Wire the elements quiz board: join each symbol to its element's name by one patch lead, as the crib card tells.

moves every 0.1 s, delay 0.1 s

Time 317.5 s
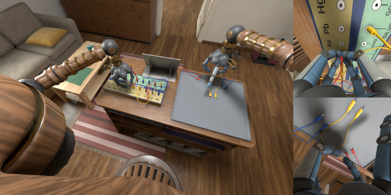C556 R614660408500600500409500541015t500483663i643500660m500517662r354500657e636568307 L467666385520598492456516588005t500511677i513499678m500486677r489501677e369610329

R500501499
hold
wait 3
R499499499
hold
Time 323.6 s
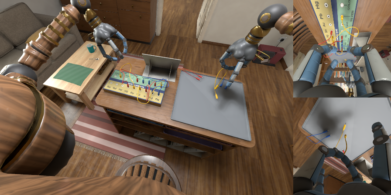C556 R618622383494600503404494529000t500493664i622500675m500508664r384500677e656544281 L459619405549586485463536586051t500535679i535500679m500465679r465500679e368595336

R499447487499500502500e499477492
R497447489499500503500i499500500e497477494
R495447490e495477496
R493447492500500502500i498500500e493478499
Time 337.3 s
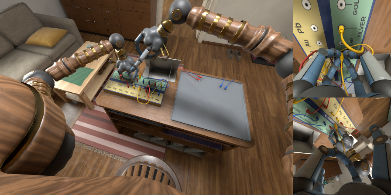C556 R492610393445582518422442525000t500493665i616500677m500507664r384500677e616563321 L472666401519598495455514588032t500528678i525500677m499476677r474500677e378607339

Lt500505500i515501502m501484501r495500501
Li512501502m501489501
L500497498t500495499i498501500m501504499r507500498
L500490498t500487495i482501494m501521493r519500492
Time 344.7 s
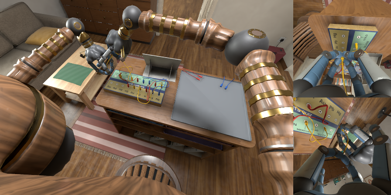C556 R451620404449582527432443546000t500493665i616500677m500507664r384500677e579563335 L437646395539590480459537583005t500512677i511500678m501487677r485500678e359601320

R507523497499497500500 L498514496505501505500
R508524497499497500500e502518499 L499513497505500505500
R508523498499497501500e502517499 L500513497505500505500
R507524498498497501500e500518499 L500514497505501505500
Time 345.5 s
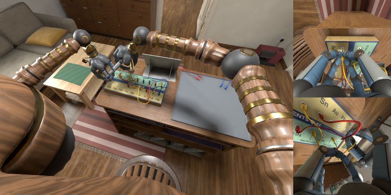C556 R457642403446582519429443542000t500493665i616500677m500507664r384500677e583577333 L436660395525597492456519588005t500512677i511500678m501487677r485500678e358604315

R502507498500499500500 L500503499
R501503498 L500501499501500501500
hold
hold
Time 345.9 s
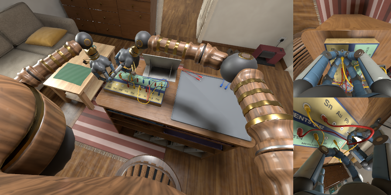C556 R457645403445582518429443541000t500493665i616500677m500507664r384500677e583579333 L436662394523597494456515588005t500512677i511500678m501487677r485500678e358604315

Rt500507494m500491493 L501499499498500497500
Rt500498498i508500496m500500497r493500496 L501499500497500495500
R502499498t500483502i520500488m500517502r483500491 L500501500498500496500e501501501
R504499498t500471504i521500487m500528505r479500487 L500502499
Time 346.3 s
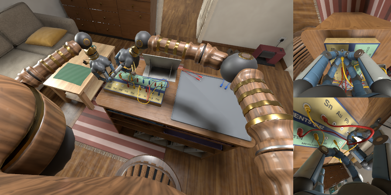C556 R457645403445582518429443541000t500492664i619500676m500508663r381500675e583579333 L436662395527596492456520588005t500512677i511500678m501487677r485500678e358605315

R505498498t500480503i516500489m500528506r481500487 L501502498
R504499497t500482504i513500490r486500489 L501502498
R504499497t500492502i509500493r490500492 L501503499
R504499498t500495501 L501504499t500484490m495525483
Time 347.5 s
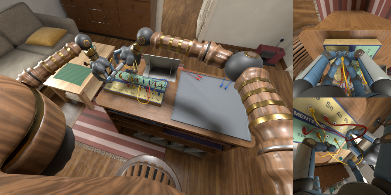C556 R460639403445582518429443541056t500462668i647500657m500538668r354500658e586575333 L436664395528596491456520588005t500512677i511500678m501487677r485500678e358606315

Re497499501
R501498499
hold
hold
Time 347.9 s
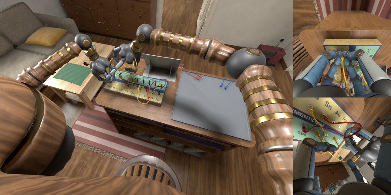C556 R460636403445582518429443541056t500462668i647500657m500538668r354500658e586574333 L436663395528596491456520588005t500512677i511500678m501487677r485500678e358606315

R501493498t500502498m500497496 L500503498501500499500t500480486i469500476m499530478r532500477
R501485498t500509495m500492495 L500506498501500498500t500477484i465500472m499534474r536500473
R501474499t500512495m500488495 L501509499t500476483i464500471m499535473r537500472
R503465499t500510497m500489498e498483502 L501511499
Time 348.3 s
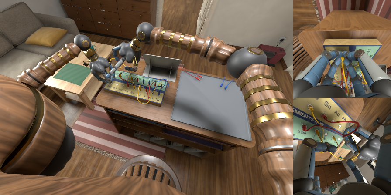C556 R460632403445582518429443541046t500467665i646500657m500533664r354500658e586572333 L435664395529595492457520588005t500512677i510500678m501488677r485500678e358607313

R510458499m500490499e505477500
R519456498500499500500t500502500m500494500e512480498
R533463499500496498500t500502500m500494500e518484495 L502504499
R544473501500493496500t500504500m500495500e522486493 L502502499
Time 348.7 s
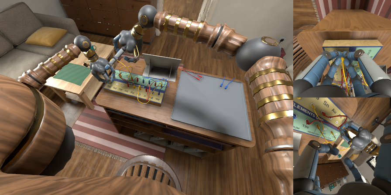C556 R466614403446582518428443540027t500475663i646500657m500522663r354500658e593562332 L435665395530595492457521588005t500512677i510499678m501487677r485500678e358608314

R550482502500491495500t500505500e523492492 L501501499
R553489503501490494500t500505500e522495492
R553496504501489494500t500500499m500499499e520499492
R553499505501489494500t500502498i498500502m500495497r502500501e517500493
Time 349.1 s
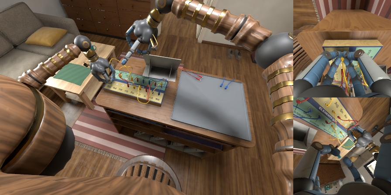C556 R488607404450586512419449529018t500480663i646500657m500518663r354500658e604559328 L435665395529595492457521588005t500512677i510499678m501488677r485500678e358607313

R554502505501489493500t500502500i499500500m500499500r499500500e514499494
R554503506501489493500t500502499i499500501m500497498r500500501e513500494
R553505506501489493500t500504498i496500503m500494496r504500504e512501494
R553507506501489493500t500501501i504500496m500502501r499500500e510500495
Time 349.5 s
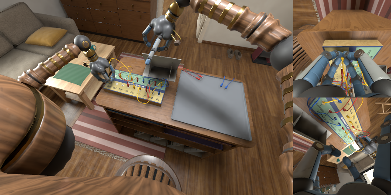C556 R512609406457590506411456513013t500482662i643500660m500515662r354500657e612559324 L435665395529595492457521588005t500512677i510499678m501488677r485500678e358608313

R553510506501489493500i504500496e509501495
R553510507501490493500i503500497e508500495
R553511507501490493500i503500497e506501497
R551512507502490493500e505502498
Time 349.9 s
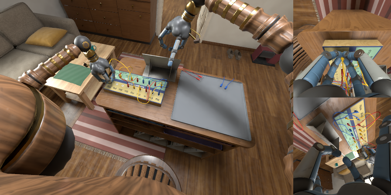C556 R535613410465594502406465497014t500483663i641500662m500517663r355500659e617558321 L435665395529595492457521588005t500512677i510499678m501488677r485500678e357607313

R551515507502490493500i503500497e505502497
R550518506501490493500e503504498
R549518506501489493500i506500495e502505498
R548522506502489493500e502506499
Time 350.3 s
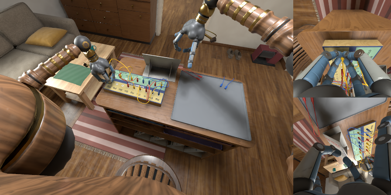C556 R558620413474597499405474481015t500483663i639500664m500517663r355500658e621560319 L435666395529595492457521588005t500512677i510499678m501488677r485500678e357608313

R546525506502490493500i508500493e502508498
R544527506502490493500i503500497e499510501
R540532505502490493500e498511502
R536537504502490493500
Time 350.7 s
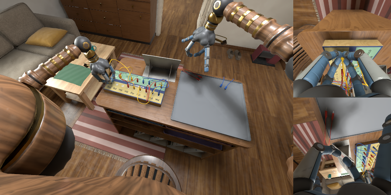C556 R578632416484599498408484464015t500483663i646500658m500517663r355500658e622564318 L435665395529595492457520588005t500512677i510499678m501488677r485500678e357608313

R529541503502490493500
R522544501502490493500
R514541501502490493500e493517502
R508536500502491494500e493512502
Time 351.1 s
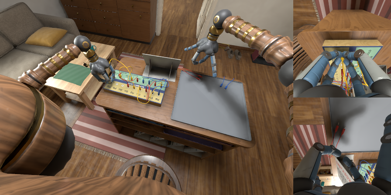C556 R591651418493600498414493450015t500483663i646500658m500517663r355500658e621572318 L435665395529595492457521588005t500512677i510499678m501488677r485500678e357607313

R502526499502493495500
R500517498502495497500
R501507499
R501501499
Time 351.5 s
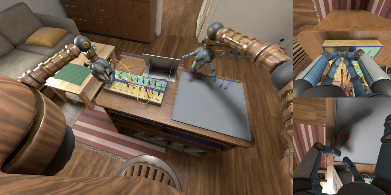C556 R592662418499600499419499441015t500483663i646500658m500517663r355500658e621575318 L435665395529595492457521588005t500512677i510499678m501488677r485500678e357608313

hold
hold
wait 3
R500499500
hold
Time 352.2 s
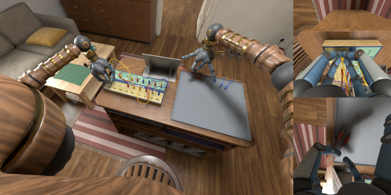C556 R592662418499600500419499441015t500483663i646500658m500517663r355500658e620575319 L435665395529595492457521588005t500512677i510499678m501488677r485500678e357608313

hold
hold
R501503498 Lt500488492i480500487m499519488r520500487
R501508498500501499500 Lt500499500i499500500m500501500r501500500
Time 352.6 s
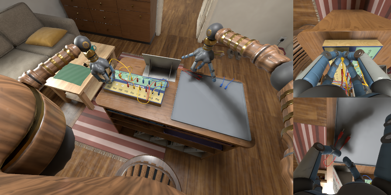C556 R592662419499600500419499441015t500483663i646500658m500517663r355500658e620576319 L435665395529595492457521588005t500512677i510499678m501487677r485500678e357608313

R500511498 Lt500501500i501500500m500499500r499500500
R499512498500501500500 L501501499t500501500i501500500m500499500r499500500
R500512498500502500500 L501495498t500502499i502500499m500499499r499500499
R500512498 L499485499t500503499i503500499m500498499r498500499
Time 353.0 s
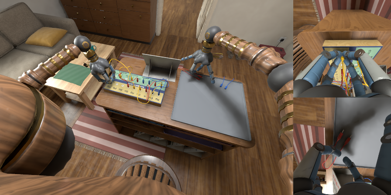C556 R592667418500600499418500443015t500483663i646500658m500517663r355500658e619579319 L435665395529595492457521588010t500514677i512499678m501485678r483500679e357607313

R500512497501501500500 L494472500t500510500i513500500m499491500r492500499
R500512497501501500500 L488464500t500516502i518500501m499483501r485500500
R501511498500502500500 L483461501t500517502i519501502m499483502r484500501e492478502
R500512499 L481460502r489500501e492476502
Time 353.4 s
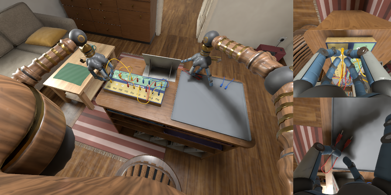C556 R592673418500600500417500445015t500483663i646500658m500517663r355500658e619582318 L431653395529595493457520588033t500527678i525499678m500474678r473500678e354600313

R500512499501501500500 L482460501e494477503
R500512498501501500500 L484459500e495478504
R501510497500501500500 L489457499499501498500m500499500e496480504
R500508498500501500500 L494457497498501496500e498482505
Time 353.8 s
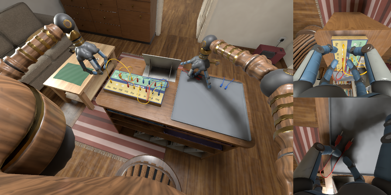C556 R592678418500600500416500446015t500483663i646500658m500517663r355500658e618585318 L423635396530595492457520588049t500534679i534500679m500466679r465500679e351590313

R500505499 L500457496497500494500e499483506
R501504499 L507458494497500493500e501486508
R501503499 L519464492497500493500e504493510
L529473490497500493500e506499511
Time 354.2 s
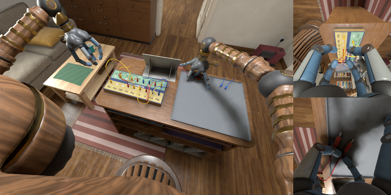C556 R592680418501600500415501447013t500484662i646500658m500517663r355500658e618586319 L425616394538592489459527587049t500534679i535500679m500465679r465500679e351584315

Rt500498501 L535486489497501493500e508505512
L537498490497501493500e509511511
Rt500497502 L529505492497500494500
L519506494498500496500
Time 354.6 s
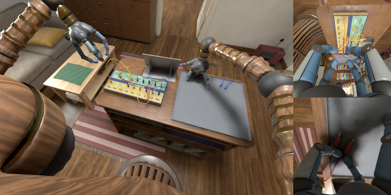C556 R592680418501600500415501447013t500484662i646500658m500517662r355500658e617586319 L440612390547587485463535586049t500534679i535500679m500465679r465500679e353587319

L509503496
Rt500496503m500501501 L503500498500500499500
hold
hold
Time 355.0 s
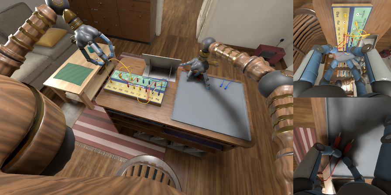C556 R592680418501600500415501447013t500484662i646500658m500517662r355500658e618586319 L443613389549586484464536586049t500534679i535500679m500465679r465500679e354589319

Rt500500502m500498501r499500499
Rt500504501m500496501
Rm500495500
Rt500505500m500495500
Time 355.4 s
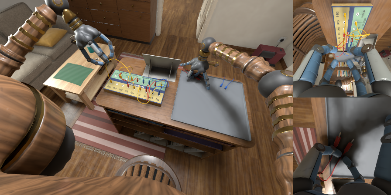C556 R592680418501600500415501447008t500486663i646500658m500514663r355500659e617586319 L443613389549586484464537586049t500534679i535500679m500465679r465500679e354589319

Rt500505500m500496500
Rm500496501
R501501498500501500500t500504501m500496501
Rt500504500m500495501 L501499499
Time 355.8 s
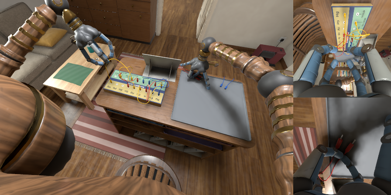C556 R592680418500600500415500447000t500491663i646500658m500509663r356500659e617586319 L443613389549586484464537586049t500534679i535500679m500465679r465500679e354589319

R501502498500500500500t500501499m500499499
Rt500504497i498500502m500494496r500500499
Rt500506495i492500506m500491493r504500503
Rt500507496m500490494r508500506
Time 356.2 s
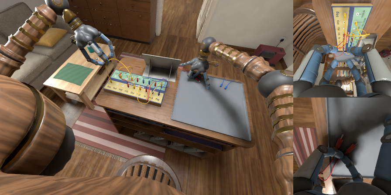C556 R592680418500600500415500447000t500492663i645500658m500509663r358500661e617586319 L443613389549586484464537586049t500534679i535500679m500465679r465500679e354589319

R501501498i492500506r507500506
R501495497i492500506r505500504
R503487494i492500505m500490493r502500502e504492499
R508476487i492500505r503500502e516485493
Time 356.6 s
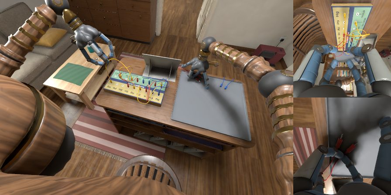C556 R592679417501600500415500447000t500492664i634500667m500509664r368500669e619584318 L443613389549586484464537586049t500534679i535500679m500465679r465500679e354589318

R513469478i492500505e527482485
R519472469i492500505
R523478464i492500504
R524486462i491500504r499500499
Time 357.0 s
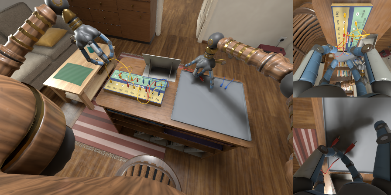C556 R598667407501600501415501447000t500492664i624500673m500509664r372500672e635577307 L443613389549586484464537586049t500534679i535500679m500465679r465500679e354589318

R524491461i493500504e531496470
R525497461i495500503e528495471
R525502461
R523508464
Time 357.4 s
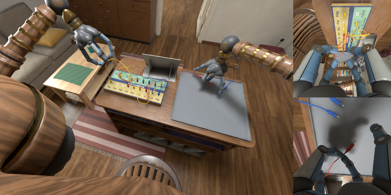C556 R609665390501600501415501447000t500492664i616500677m500509664r376500674e649574293 L443613389549585484464537586049t500534679i535500679m500465679r465500679e354589319

R520513469
R514517477
R509519485
R505516492
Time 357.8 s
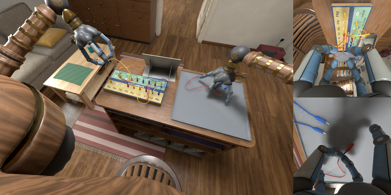C556 R616671379500600500415501447000t500492664i616500677m500509664r376500674e655579284 L443613389549586484464537586049t500534679i535500679m500465679r465500679e353589319

R502510496e498504502
R500504498
hold
hold
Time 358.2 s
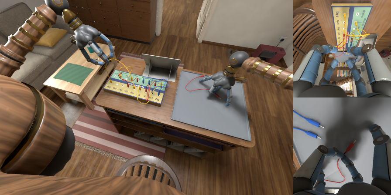C556 R617675378500600500415500447000t500492664i616500677m500509664r376500674e655580283 L443613389549586484464537586049t500534679i535500679m500465679r465500679e354589319

hold
hold
Rt500505495i503500499m500492493r496500498
Rt500499497i514500492m500498496r487500491
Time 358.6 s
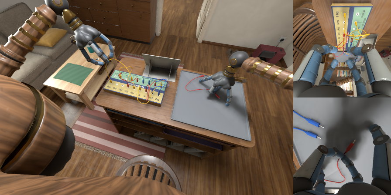C556 R617675378500600500415500447000t500492664i616500677m500509664r376500674e655580283 L443613389549586484464537586049t500534679i535500679m500465679r465500679e354589319

R501500499t500493498i517500491m500506498r481500486
Rt500491499i521500487m500508499r486500489
Rt500492501i518500487m500509501r491500493
Rt500496501i512500490r493500494
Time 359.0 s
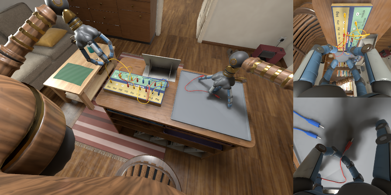C556 R617675378500600500415500447010t500485662i636500666m500514662r360500662e655580283 L443613389549586484464537586049t500534679i535500679m500465679r465500679e354589319

Ri507500494m500502501r495500496
hold
hold
hold
hold
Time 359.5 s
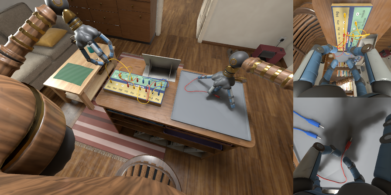C556 R617675378500600500415500447015t500482663i646500658m500517663r354500658e655580283 L443613389549586484464537586049t500534679i535500679m500465679r465500679e354589319

hold
R500498499500502500500
R500496499500504500500
R500493499500508500500
R500490499500513500500
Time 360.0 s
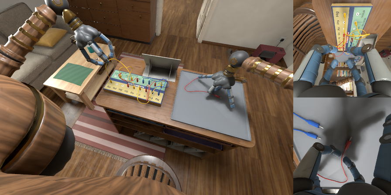C556 R617674378501600500411500454015t500482663i646500658m500517663r354500658e655579283 L443613389549586484464537586049t500534679i535500679m500465679r465500679e354589319

R499488499500516500500
R498487500500517500500e499496502
R497487500500518500500e499493503
R495488500500518500500
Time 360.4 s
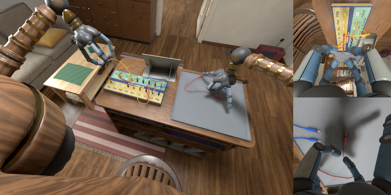C556 R616668378501600500402501479015t500482663i646500658m500517663r354500658e655577283 L443613389549586484464537586049t500534679i535500679m500465679r465500679e353589319

R494489501500517500500
R494489501500517500500
R493490501500518500500
R491492501500518501500
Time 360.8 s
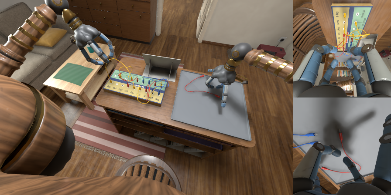C556 R613664379501600500400501506015t500482663i646500658m500517663r354500658e655576285 L443613389549586484464537586049t500534679i535500679m500465679r465500679e354589319

R490493502500517501500e495497508
R490494502500517500500
R489495502500517500500
R488496502500518500500
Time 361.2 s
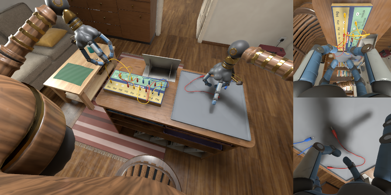C556 R608662380500600500406500533015t500482663i646500658m500517663r354500658e653575287 L443613389549586484464537586049t500534679i535500679m500465679r465500679e354590319

R489496502500518500500
R489498502501517500500
R488499502501517500500e493501510
R488499502500517500500e492500511
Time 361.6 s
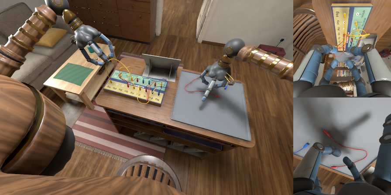C556 R603661382501600500419500558015t500482663i646500658m500517663r354500658e651576290 L443613389549586484464537586049t500534679i535500679m500465679r465500679e354589319

R489499503500517501500e493502509
R489500503500518501500
R488500502500518500500
R488500502500517500500
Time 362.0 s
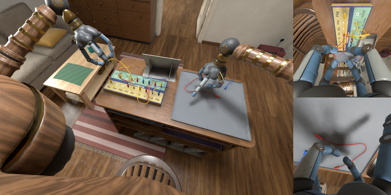C556 R597661383500600500438501579015t500482663i646500658m500517663r354500658e649577293 L443613389549586484464537586049t500534679i535500679m500465679r465500679e354589319

R489501502501517500500
R490501502501516500500
R491500501500514500500e493502508
R494500500500510500500e495500506
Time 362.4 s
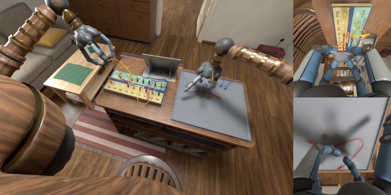C556 R592661385500600500460500591015t500482663i646500658m500517663r354500658e646578296 L443613389549586484464537586049t500534679i535500679m500465679r465500679e354589319

R497500500500505500500e497501503
Re497502503
R500499499
hold
hold
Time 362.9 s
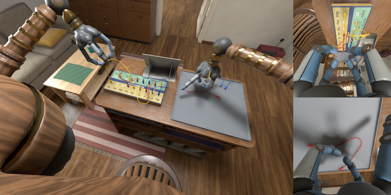C556 R591662385500600500464500593015t500482663i646500658m500517663r354500658e646578296 L443613389549586484464537586049t500534679i535500679m500465679r465500679e354589319

R499508497
R497517495501501501500
R496524495
R497527496500501500500e496513501
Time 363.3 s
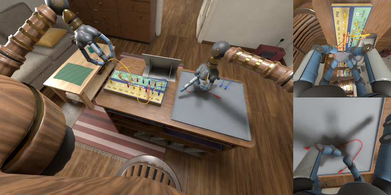C556 R590668384500600500465500594015t500482663i646500658m500517663r354500658e646583296 L443613389549586484464537586049t500534679i535500679m500465679r465500679e354589319

R498527496500501500500e495511503
R499525497
R499519497
R500512498
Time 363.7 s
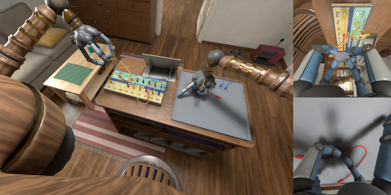C556 R589679383500600500465500594015t500482663i646500658m500517663r354500658e644588296 L443613389549586484464537586049t500534679i535500679m500465679r465500679e354589319

R500506499
hold
Rt500500501
hold
